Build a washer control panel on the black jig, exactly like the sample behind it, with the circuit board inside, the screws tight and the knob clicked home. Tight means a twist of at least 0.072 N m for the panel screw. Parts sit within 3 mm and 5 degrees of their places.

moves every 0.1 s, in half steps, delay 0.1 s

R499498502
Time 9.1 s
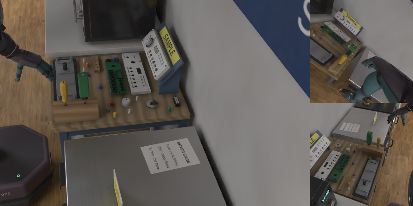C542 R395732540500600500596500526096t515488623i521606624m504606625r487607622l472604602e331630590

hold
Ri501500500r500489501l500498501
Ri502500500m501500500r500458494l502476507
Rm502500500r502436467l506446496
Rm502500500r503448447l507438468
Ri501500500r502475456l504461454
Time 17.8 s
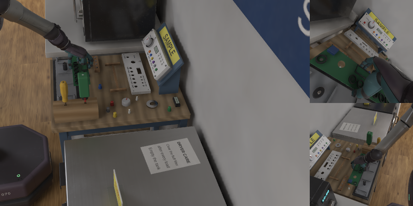C542 R417786636503600496598498520072t515502625i524589625m506589625r490541560l478540555e358674574

R424518486e451528469
R458530493e473536479
R480530497
hold
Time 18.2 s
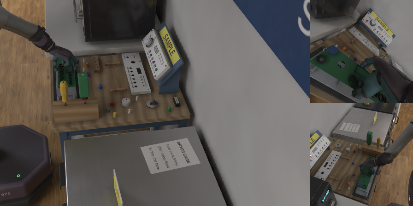C542 R403789633503600496598498520072t515502625i524589625m506589625r490541560l478540555e347679567

hold
hold
hold
R500506500501500503500
R502512501
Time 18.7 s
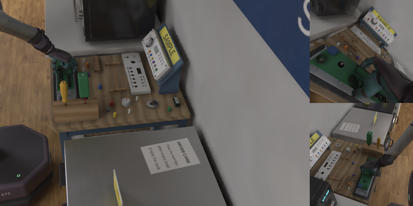C542 R402791633502600496598499520072t515502625i524589625m506589625r490541560l478540555e347681566

R502520501501500503500
R500522500
R497526501
R497524501
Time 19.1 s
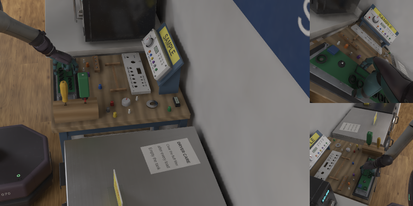C542 R402794633501600497598500520072t515502625i524589625m506589625r490541560l478540555e349683567

R497516501
R499508502
Rt500505500i500499500m500499500r500501499
Rm500499500
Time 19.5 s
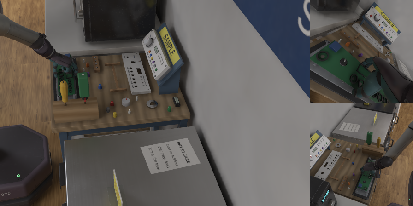C542 R402798633500600497598500520068t516504625i524587625m506586625r490541560l478540555e349686566

Ri500499500
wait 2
Rt500501500i500502500m500503500r500500502l500500502
Rt499498500i500505500m500506500r500501503l501498503
Rt499498500i500505500m500506500r500498506l501498503
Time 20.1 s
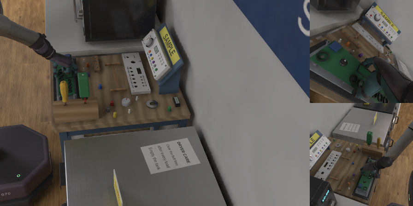C542 R402798633500600497598500520069t516503625i524587625m506587625r490542561l478540555e349687566

Rt499498500i500504500m500504500r500498504l501499503
Rr500498503
R497500501t500498500i500502500m500502500r500500501
R498504499
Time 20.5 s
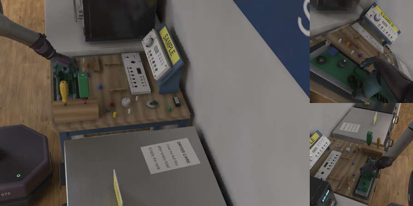C542 R402798633501600497598500520077t515501624i524592625m506592625r490540566l479539559e349687566

R498508499t500497500i500504500m500504500
R500510500e497518498
R499510502
hold
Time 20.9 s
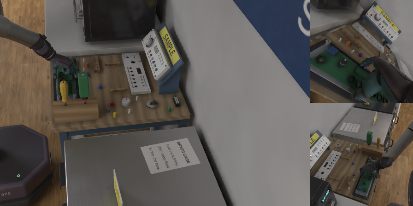C542 R402799633501600497598500520083t515497624i524596625m506596625r490540566l479539559e349688566

hold
hold
hold
R497484501
R499468502
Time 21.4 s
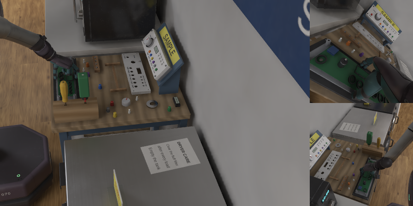C542 R402800633500600497598500520084t515497624i524596625m506596625r490540566l479539559e348689566

R505456510
R515456521
R527470533
R532486536e544494527
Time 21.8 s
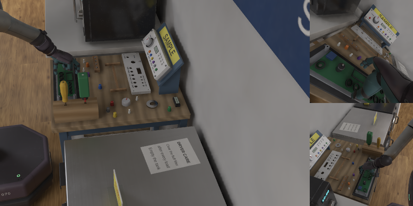C542 R404793635501600497598500520084t515497624i524596625m506596625r490540566l479539559e350683567

R524496529e533502518
R511500516e516506508
Re505506503
hold
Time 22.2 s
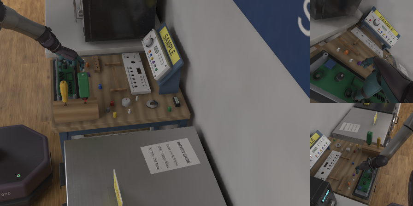C542 R408792639500600497598500520084t515497624i524596625m506596625r490540566l479539559e356682571

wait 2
Rm500499500
Rt500498500i497503500m499486498
Rt500494499i494506499m499461482
Rt500492499i493508499m499454463
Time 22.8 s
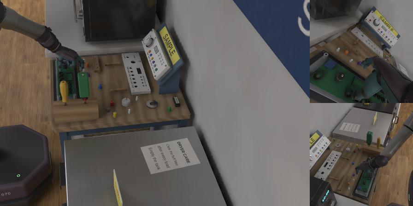C542 R408792639501600497598500520083t515497624i523597625m506593625r490540566l479539559e356682571

Rt500493499i494506499m501464453
Ri498503499m501485467
Ri498501500
Rm500499496
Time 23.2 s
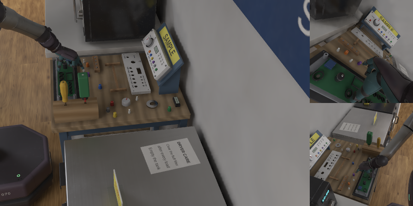C542 R408792639501600497598500520071t514488623i516605624m506544579r490540566l479539559e356682571

hold
R499498502t501511501i500487501
R501498503i500482502
R502498504t500514501i500484501
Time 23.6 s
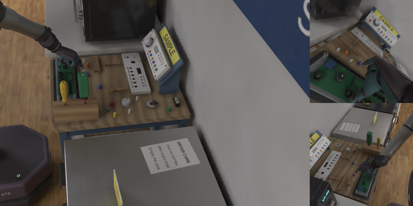C542 R408792639501600497598500520068t515490624i515603624m506544575r490540566l479539559e356682571

R503498507t500512500i500487500
R505498508t500512500i500488500
R508498510502500501500t500512500i500488500
R510498511t500511500i500488500
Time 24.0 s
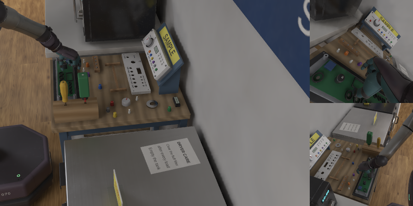C542 R409792640500600497598500520040t515507625i515582625m506544575r490540566l479539559e357682571

R509498512t500510500i500488500
R509498515t500509500i500489500
R511498516t500509500i500495500
R513500517t500510500i500496500
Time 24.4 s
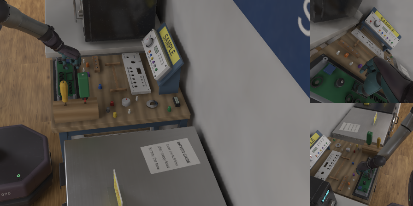C542 R411792642500600498598501520021t515520625i515568626m506543575r490540566l479539559e360682573

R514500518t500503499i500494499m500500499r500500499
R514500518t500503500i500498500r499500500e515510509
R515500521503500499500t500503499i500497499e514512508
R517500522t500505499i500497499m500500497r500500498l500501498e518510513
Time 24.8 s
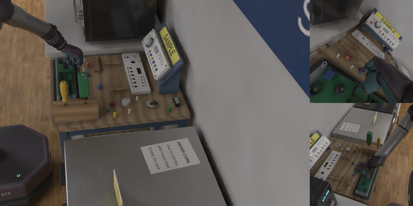C542 R413792645500600498598501520011t515527624i515562625m506543574r490540566l479539559e363682575

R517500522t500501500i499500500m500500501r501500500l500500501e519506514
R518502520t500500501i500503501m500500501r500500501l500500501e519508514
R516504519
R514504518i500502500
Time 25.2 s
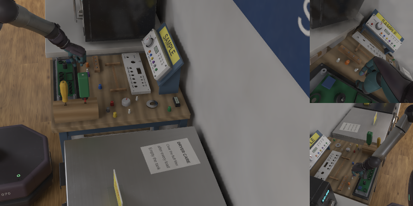C542 R417793649500600499598500520008t515529624i515562625m506543574r490540565l479539559e366684578

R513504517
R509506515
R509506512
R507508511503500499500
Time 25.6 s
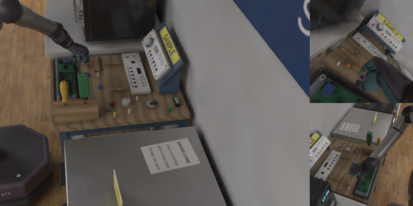C542 R420794652500600499598500520009t515529625i516563625m506544574r490540566l479539560e369685580

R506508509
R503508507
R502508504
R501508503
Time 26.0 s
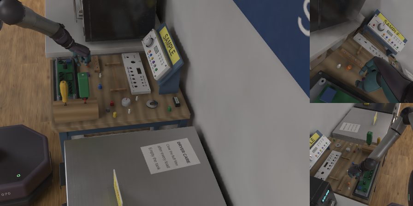C542 R421795653500600500598500520009t515529625i516563625m506544574r490540566l479539560e370687581

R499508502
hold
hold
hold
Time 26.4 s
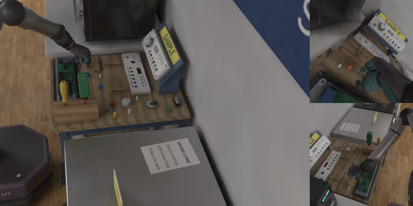C542 R421797654500600500598500520009t515529625i516563625m506544574r490540566l479539560e371689581

R513496494
R532492487
R556486474e509470512
R576484465e511464516
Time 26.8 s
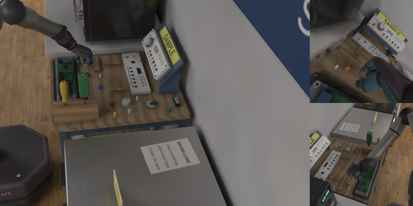C542 R425796652500600500598500521009t515529625i516563625m506544574r490540566l479539560e371687582

R586486459e517466525
R586494459e519472526
R568504469e520490524
R546514479e516504517
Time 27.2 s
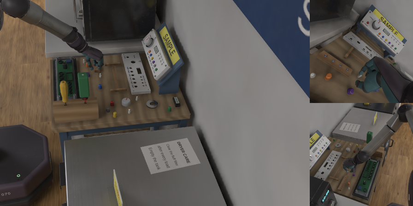C542 R439795646500600500598500521009t515529625i516563625m506544574r490540566l479539560e374682586

R522512490e509510508
Re503508502
hold
hold
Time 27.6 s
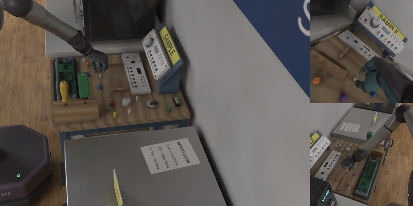C542 R444797644500600500598500521009t515529625i516563625m506544574r490540566l479539560e376682588

R497506501500502500500
R497514501
R497524501
R497528501
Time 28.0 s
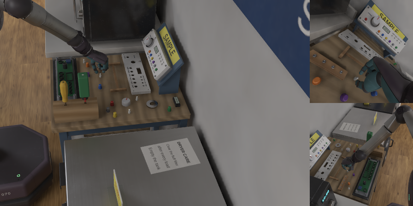C542 R444798644500600500598500520009t515529625i516563625m506544574r490540566l479539560e376684588

R497522501
hold
hold
Rt500506499i500496500
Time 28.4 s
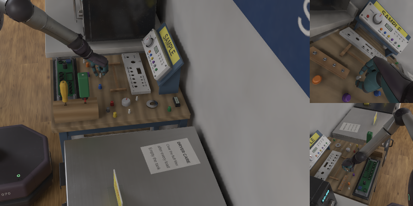C542 R443802644500600500598500520009t515529625i516563625m506544574r490540566l479539560e377687588

hold
Rt500506500i500496500
Rt500504500i501496500
Rt500503500i501496500
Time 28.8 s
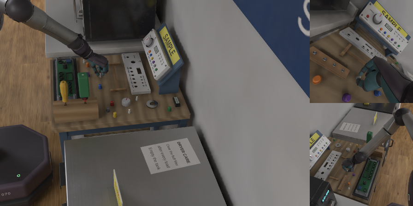C542 R443802644500600500598500520001t515535624i516559625m506543574r490540566l479539560e377687588

Rt499504500i500496500
Rt500504500i500496500
Rt500502499i500498499r500500499
Rm500500498r500500498l500500498
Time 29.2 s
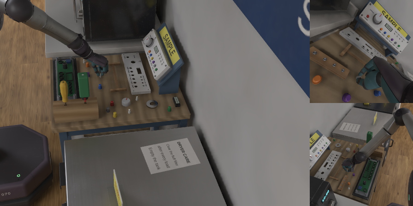C542 R443802644500600500598500520000t515537625i516557626m506543574r490540566l479539560e377687588

Rm500500497r500500497
Rt500503499i500497499
Rm500500498r500501498l501501498
hold
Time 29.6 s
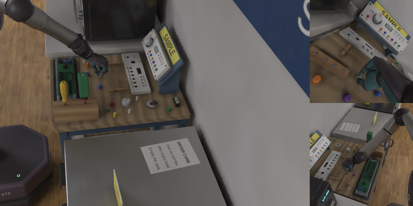C542 R443802644500600500598500520000t515537624i516556625m506544572r490540564l478539558e377687588

hold
R498486499
R496472495e493476496
R482462480e478464482
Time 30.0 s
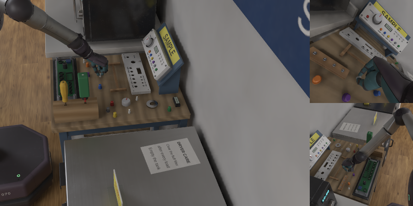C542 R443801644500600500598500520000t515537624i516556625m506544571r490541563l479540557e377687588

R469462459e463462468
R450464433e446460455
R438468417e426460440
R430474405e418464439
